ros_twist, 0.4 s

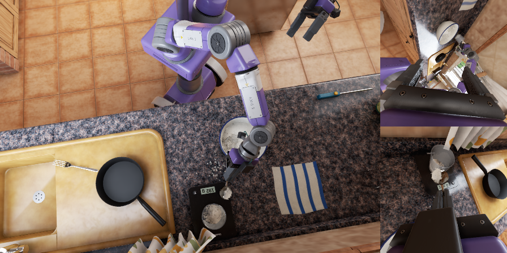R 527 -476 161, 2 -69 -72, -75 -49 45, 5. L 442 77 293, 0 -87 -49, 54 -41 73, 94. Camera 438 -582 1047, -15 19 -97, 81 59 -1

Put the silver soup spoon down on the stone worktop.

right_twist: {linear: {x: -0.037, y: 0.220, z: 0.008}, angular: {x: 0.02, y: 0.07, z: -0.10}}
right_gripper: {position: 0.000}
left_twist: {linear: {x: 0.000, y: 0.000, z: 0.000}, angular: {x: 0.00, y: 0.00, z: 0.00}}
left_gripper: {position: 0.094}
